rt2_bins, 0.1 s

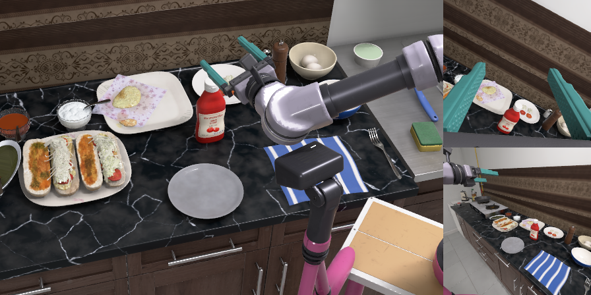R 105 504 550, 55 83 -10, 80 -49 33, 80. Camera -983 -33 1425, 66 32 -68, 47 -88 4

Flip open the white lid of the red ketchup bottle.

0 128 128 128 128 128 128 64
